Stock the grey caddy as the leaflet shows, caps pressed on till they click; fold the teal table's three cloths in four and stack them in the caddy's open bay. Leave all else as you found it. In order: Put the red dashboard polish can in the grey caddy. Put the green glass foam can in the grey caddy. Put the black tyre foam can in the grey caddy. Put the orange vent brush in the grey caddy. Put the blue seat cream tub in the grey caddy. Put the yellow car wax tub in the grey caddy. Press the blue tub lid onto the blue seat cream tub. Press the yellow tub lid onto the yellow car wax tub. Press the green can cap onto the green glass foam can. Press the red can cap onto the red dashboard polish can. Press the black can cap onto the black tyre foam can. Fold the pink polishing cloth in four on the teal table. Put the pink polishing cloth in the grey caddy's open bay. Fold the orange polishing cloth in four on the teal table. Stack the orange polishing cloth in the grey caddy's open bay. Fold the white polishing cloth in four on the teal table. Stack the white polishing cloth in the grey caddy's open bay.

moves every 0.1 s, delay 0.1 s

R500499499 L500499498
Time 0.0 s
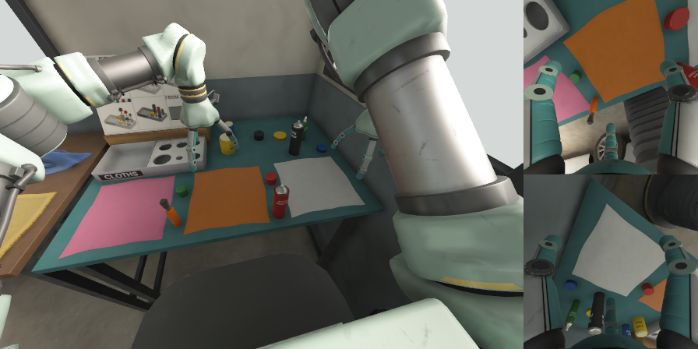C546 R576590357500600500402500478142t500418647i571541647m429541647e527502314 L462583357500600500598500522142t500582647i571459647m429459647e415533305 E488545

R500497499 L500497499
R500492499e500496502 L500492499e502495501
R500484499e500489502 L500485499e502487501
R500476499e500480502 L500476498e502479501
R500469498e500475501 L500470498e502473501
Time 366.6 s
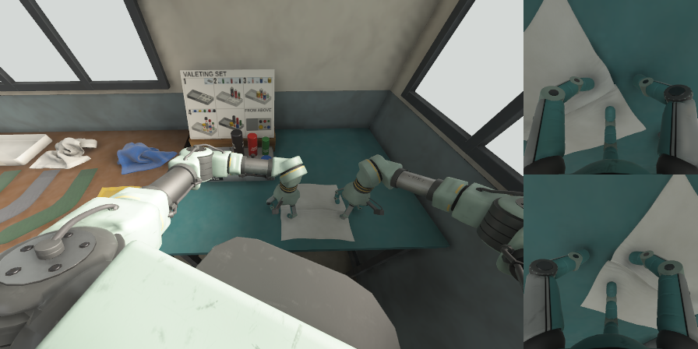C551 R586664340499600500400499500063t500456647i531520647m469520647e614577281 L524664340500600500400500501060t500544647i530482646m470482646e454597338 E522550

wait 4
R499501498 L500501499
R497501498 L502501499
hold
L501501499
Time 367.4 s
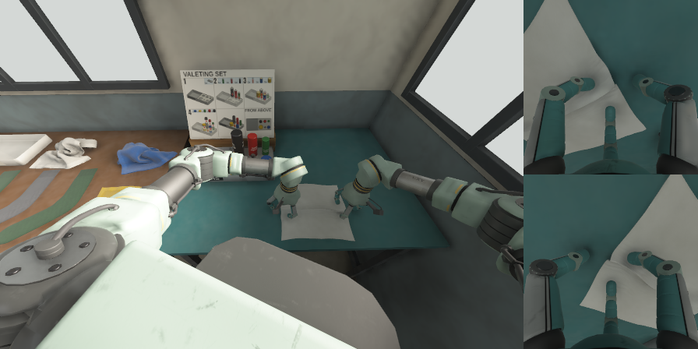C551 R586664340499600500400499500060t500456647i530518647m470518647e614577281 L524664340500600500400500501059t500544647i529483646m470482646e454597338 E522550

hold
hold
Ri491495500m509495500
Ri492496500m508495500
Ri492495500m508495500
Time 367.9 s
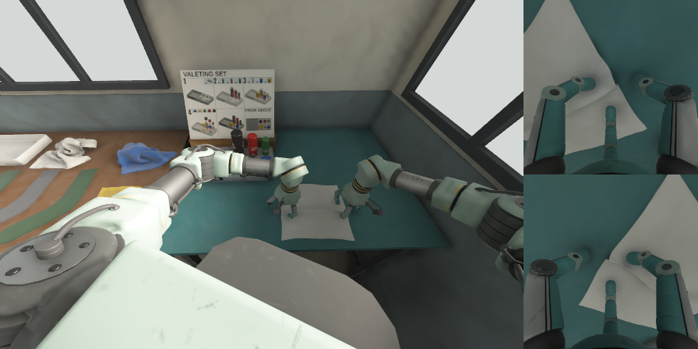C551 R585664340499600500400499500057t500456647i529517647m472517647e614577281 L525664340500600500400500501058t500544647i529483646m470483646e455597338 E522550

Ri495496500m505496500
hold
Rm502498500
hold
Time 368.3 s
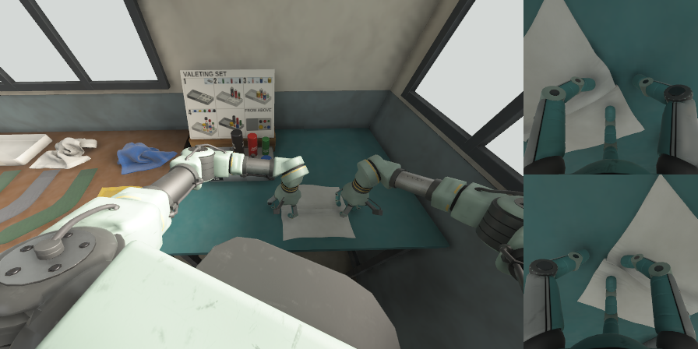C551 R585664340499600500400499500046t500456647i521513647m479513647e614577281 L525664340500600500400500501058t500544647i529483646m471482646e455597338 E522550

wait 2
Li493505501m507505501
hold
Li492505500m508505500
Lm506505499
hold
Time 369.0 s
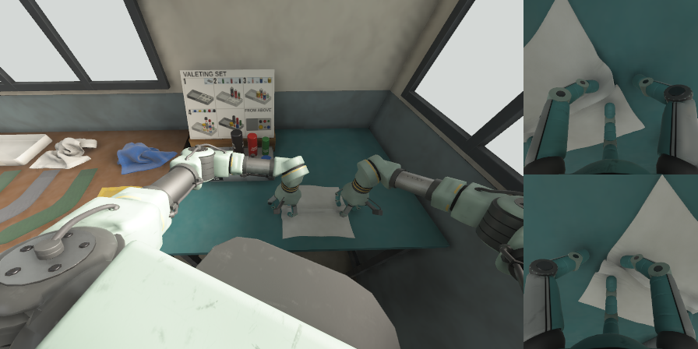C551 R585664340499600500400499500046t500456647i521513647m479513647e614577281 L525664340500600500400500502049t500544647i522485647m477485647e455597338 E522550

Li498503500m502503500
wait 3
R498501498 L500502499
R496501498 L502502499
R495501498 L503502499
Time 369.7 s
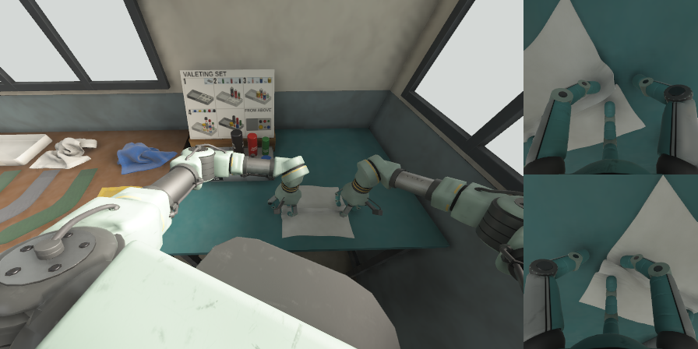C551 R585664340499600500400499500045t500456647i520513647m480513647e614577281 L525664340500600500400500501046t500544647i521486647m479487647e455597338 E522550

hold
hold
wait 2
Li493504500m507504500
hold
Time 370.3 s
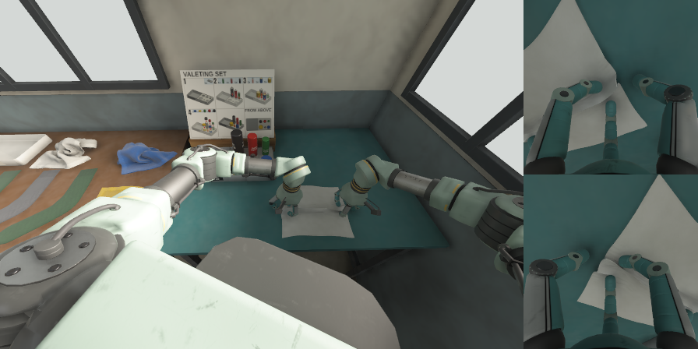C551 R584664339500600500400500500043t500456647i520511646m480511647e613577281 L526664340500600500400500501044t500544647i520489647m480489646e456597338 E522550

Li493504500m507504500
hold
hold
Lm501501500
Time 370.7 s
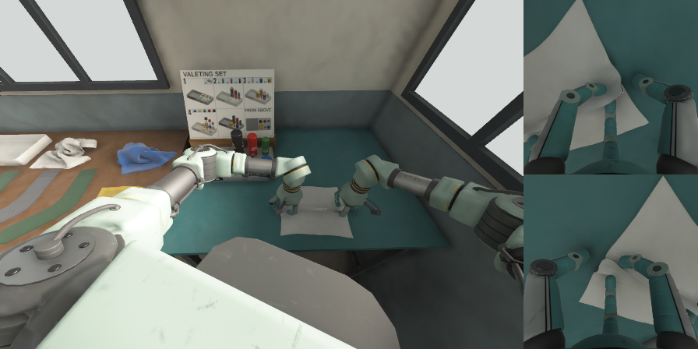C551 R584664339499600500400499500043t500456647i520511646m480511647e613577281 L526664340500600500400500501033t500544647i513492647m487492647e456597338 E522550

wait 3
Ri493496501m507496501
hold
Ri493496500m507496500
hold
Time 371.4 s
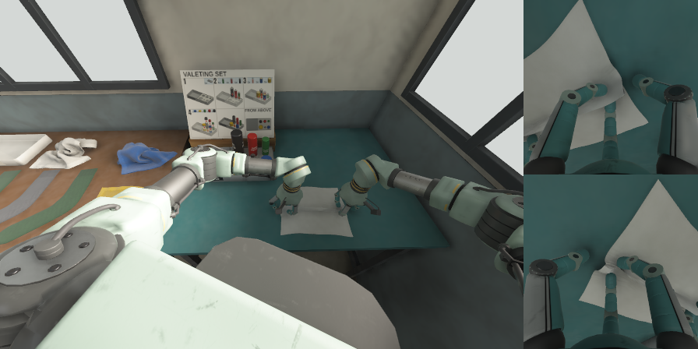C551 R584664340499600500400499500037t500456647i515510648m485510648e613577282 L526664340500600500400500501032t500544647i512492646m488492647e457597338 E522550

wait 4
Rm502498499
hold
hold
Li489508494m511508494
hold
Li490507494m510507494
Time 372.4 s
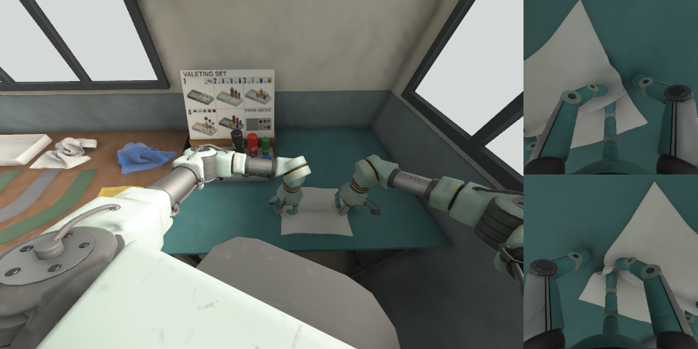C551 R584664340499600500400499500034t500456647i513509647m487509647e613577282 L526664340500600500400500501029t500544647i510494646m490494646e457597338 E522550

Li491504495
hold
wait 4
Ri507502499m494503499
hold
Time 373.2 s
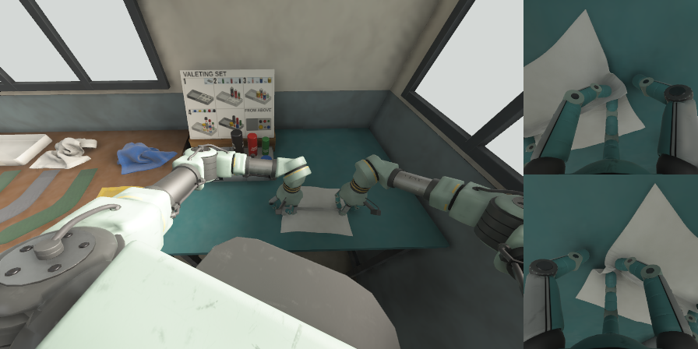C551 R584664339499600500400499500034t500456647i513509647m487508647e613577281 L526665340499600500400499501025t500544646i508497644m492498644e457597338 E522550

R501501499i507502499m494503499
Ri509504501m491505501 Lm509502496
Ri510504501m491505501
Ri510505501m490505501
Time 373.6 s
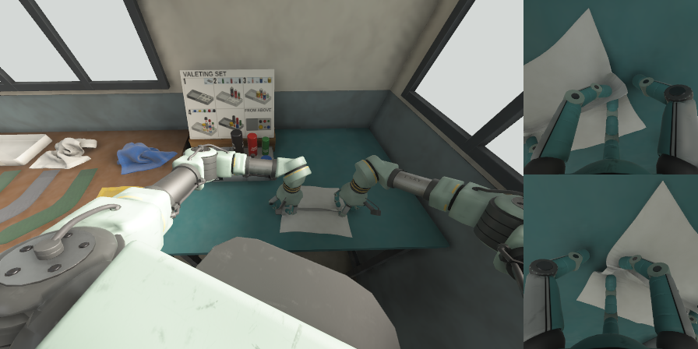C551 R584664339499600500400499500041t500457646i518512646m482511646e613577281 L526665340499600500400499501024t500544646i508498644m492498644e457597338 E522550

Ri511505501m490506501
Ri511506501m489506501
Ri511506501m489506501
Ri510505500m490505500
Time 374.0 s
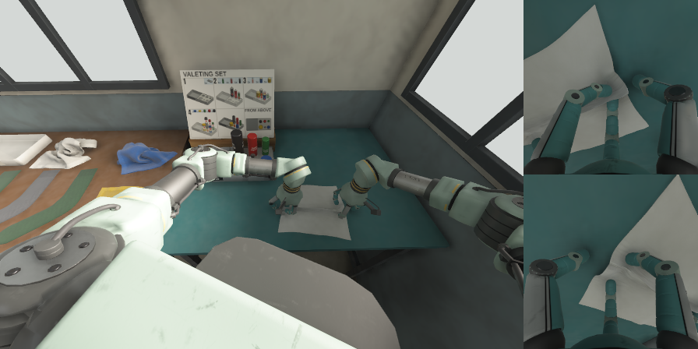C551 R584664340500600500400500500059t500456647i529517646m471517646e613577281 L526665340499600500400499501024t500543646i508498644m492499644e457597338 E522550

Rm493504500
hold
hold
hold
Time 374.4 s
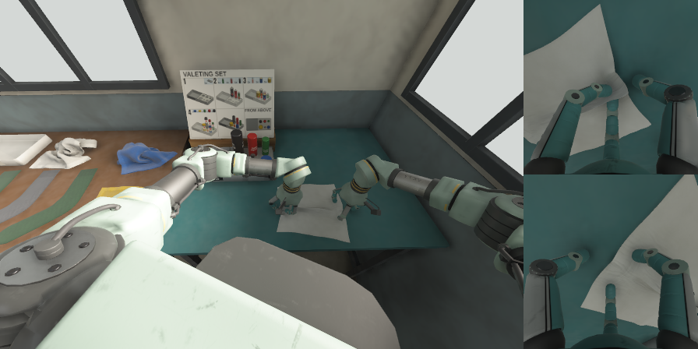C551 R584664340499600500400499500071t500456647i538522646m463521646e613577281 L526665340499600500400499501024t500543646i508498644m492499644e457597338 E522550

hold
R503501498
R506500498
R507500498
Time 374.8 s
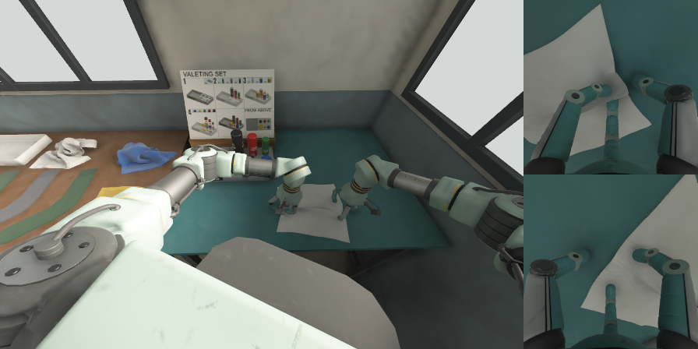C551 R584664340499600500400499500071t500456647i538522646m462522646e613577281 L526665340499600500400499501024t500543646i508498644m492499644e457597338 E522550

hold
hold
hold
hold
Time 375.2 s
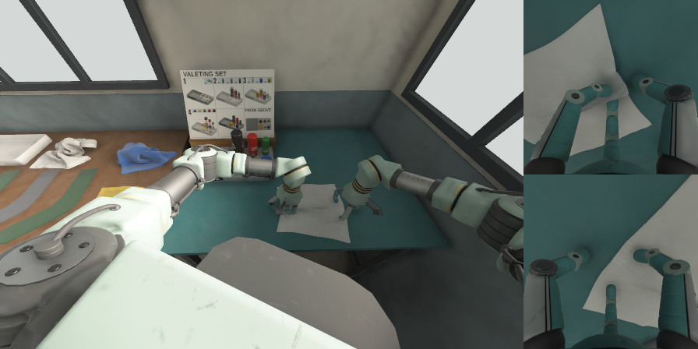C551 R586664339499600500400499500073t500456647i538523646m462523646e614577281 L526665340499600500400499501024t500543646i508498644m492499644e457597338 E522550

Ri491494501m509494501
hold
Rm507495500
Ri496496500
hold
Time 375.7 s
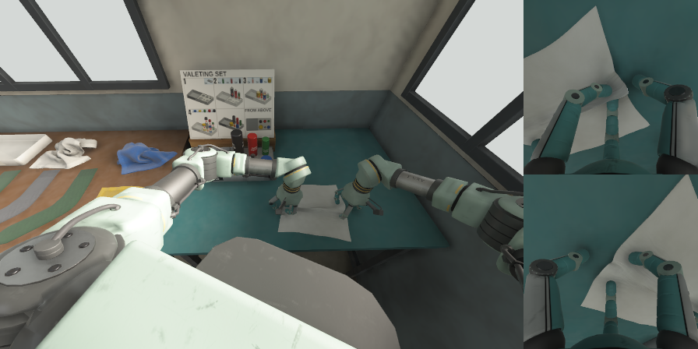C551 R586664339499600500400499500061t500456647i531520647m470518647e614577281 L526665340499600500400499501024t500543646i508498644m492499644e457597338 E522550

Rm501499500
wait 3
R497501499
R494501499
hold
hold
R498501498
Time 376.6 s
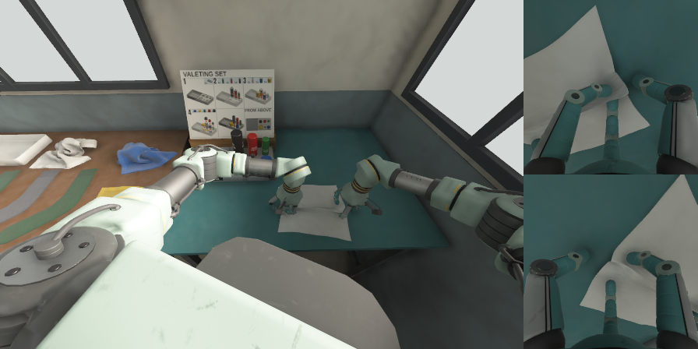C551 R585664340499600500400499500058t500456647i530517647m471517647e613577281 L526665340499600500400499501024t500544646i508498644m492499644e457597338 E522550

hold
hold
Ri492496500m508496500
hold
Ri492495500m508496500
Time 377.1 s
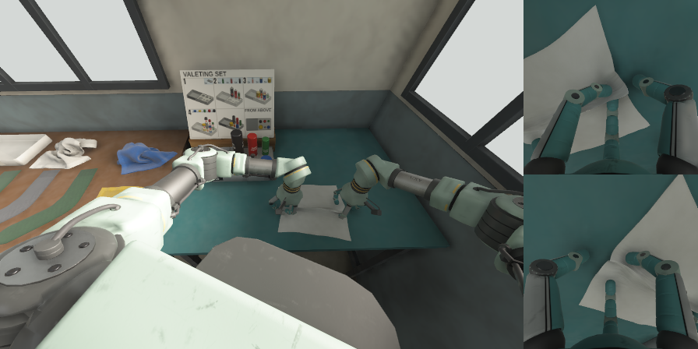C551 R584664339499600500400499500056t500456647i528516646m472516647e613577281 L526665340499600500400499501024t500544646i508498644m492499644e457597338 E522550

hold
hold
Rm501499500
hold
hold
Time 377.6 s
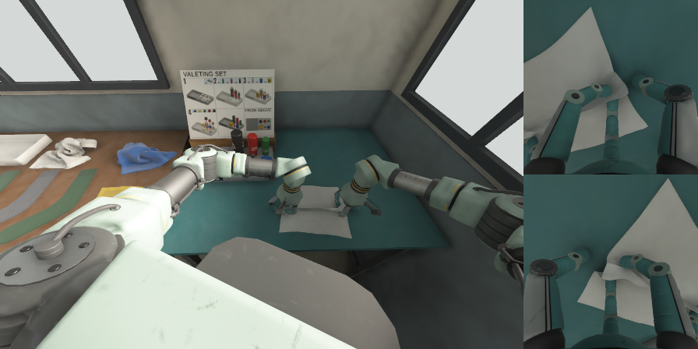C551 R584664339499600500400499500045t500456647i520513646m480512646e613577281 L526665340499600500400499501024t500543646i508498644m492499644e457597338 E522550

hold
R496501499
R493501499
hold
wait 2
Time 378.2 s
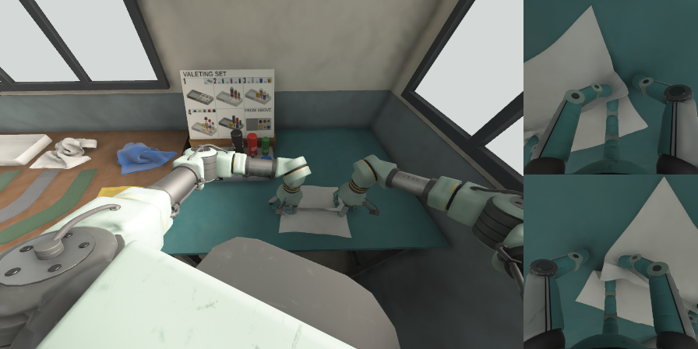C551 R583664340500600500400500500043t500456647i520510646m480511646e613577282 L526665340499600500400499501024t500544646i508498644m492499644e457597338 E522550

R498500498
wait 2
Ri493497501m507497501
hold
Ri493497501m507497500
